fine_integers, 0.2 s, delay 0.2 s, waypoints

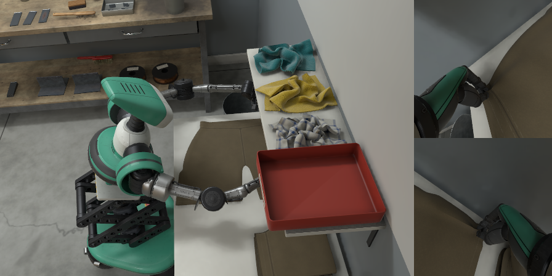R 801 -344 804, 3 -2 -100, 98 -18 4, 0, tips 16 36 125, 21 51 126, 5 49 125, -12 47 122, -28 49 109. L 772 95 804, 4 -1 -100, -98 17 -4, 0, tips 15 -38 124, 21 -52 126, 4 -53 126, -12 -47 122, -27 -49 109. Base. Camera 205 -1218 2241, 12 66 -74, 97 -24 -6
80051,-34421,80361,23866,19883,252,0,1569,3642,12468,2097,5073,12577,509,4904,12500,-1249,4688,12204,-2762,4897,10946,77193,9458,80401,-20028,23887,-497,0,1486,-3805,12380,2058,-5229,12620,423,-5331,12565,-1247,-4703,12192,-2709,-4913,10942,0,0,0

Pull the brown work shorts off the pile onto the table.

78112,-33933,83361,23612,19662,688,0,1927,7001,10795,1902,3196,11713,516,4170,12095,-1243,4747,12192,-2701,4868,10942,76223,9702,82401,-19821,23654,-1068,0,1914,-6860,10853,1936,-3139,11693,478,-4344,12077,-1244,-4744,12186,-2703,-4908,10942,-24,-28,6
